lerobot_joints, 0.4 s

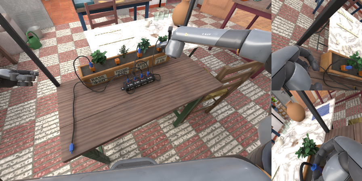R joints 81 64 -88 84 -142 41 -12, 759 -220 932, 75 51 -41, 41 -86 -31, 2, tips 18 32 107, 25 56 109, 6 45 63, -14 43 56. L joints 107 130 -128 112 -38 43 -142, 463 351 1007, 17 -91 -37, -71 -37 60, 13, tips 17 -26 108, 26 -67 108, 6 -44 75, -13 -40 66. Torso joints 584. Base. Camera 119 -6 1330, 60 -6 -80, -10 -100 0
{"right_j1.pos": 81.1, "right_j2.pos": 64.1, "right_j3.pos": -88.5, "right_j4.pos": 84.2, "right_j5.pos": -141.9, "right_j6.pos": 41.3, "right_j7.pos": -12.3, "right_grip.pos": 2, "right_thumb_x.pos": 17.6, "right_thumb_y.pos": 31.6, "right_thumb_z.pos": 106.7, "right_index_x.pos": 24.7, "right_index_y.pos": 55.8, "right_index_z.pos": 109.0, "right_middle_x.pos": 5.6, "right_middle_y.pos": 44.8, "right_middle_z.pos": 63.4, "right_ring_x.pos": -13.5, "right_ring_y.pos": 42.7, "right_ring_z.pos": 56.4, "left_j1.pos": 106.7, "left_j2.pos": 129.6, "left_j3.pos": -127.9, "left_j4.pos": 112.2, "left_j5.pos": -38.0, "left_j6.pos": 43.3, "left_j7.pos": -142.1, "left_grip.pos": 14, "left_thumb_x.pos": 17.3, "left_thumb_y.pos": -25.6, "left_thumb_z.pos": 107.9, "left_index_x.pos": 25.8, "left_index_y.pos": -67.3, "left_index_z.pos": 108.5, "left_middle_x.pos": 5.6, "left_middle_y.pos": -43.8, "left_middle_z.pos": 75.0, "left_ring_x.pos": -13.1, "left_ring_y.pos": -39.8, "left_ring_z.pos": 66.3, "t1.pos": 583.7, "forward.pos": 0.0, "left.pos": 0.0, "turn_left.pos": 0.0}

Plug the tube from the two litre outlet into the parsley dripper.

{"right_j1.pos": 79.5, "right_j2.pos": 62.6, "right_j3.pos": -88.9, "right_j4.pos": 82.3, "right_j5.pos": -142.3, "right_j6.pos": 40.4, "right_j7.pos": -12.2, "right_grip.pos": 0, "right_thumb_x.pos": 19.9, "right_thumb_y.pos": 51.1, "right_thumb_z.pos": 97.9, "right_index_x.pos": 22.7, "right_index_y.pos": 38.8, "right_index_z.pos": 97.0, "right_middle_x.pos": 5.6, "right_middle_y.pos": 44.7, "right_middle_z.pos": 63.4, "right_ring_x.pos": -13.5, "right_ring_y.pos": 43.4, "right_ring_z.pos": 56.8, "left_j1.pos": 106.8, "left_j2.pos": 128.5, "left_j3.pos": -128.0, "left_j4.pos": 111.8, "left_j5.pos": -37.8, "left_j6.pos": 43.0, "left_j7.pos": -141.6, "left_grip.pos": 14, "left_thumb_x.pos": 17.3, "left_thumb_y.pos": -25.6, "left_thumb_z.pos": 107.8, "left_index_x.pos": 26.3, "left_index_y.pos": -68.0, "left_index_z.pos": 108.5, "left_middle_x.pos": 5.6, "left_middle_y.pos": -43.7, "left_middle_z.pos": 75.2, "left_ring_x.pos": -13.3, "left_ring_y.pos": -39.7, "left_ring_z.pos": 66.3, "t1.pos": 582.7, "forward.pos": -0.1, "left.pos": 0.0, "turn_left.pos": 0.0}
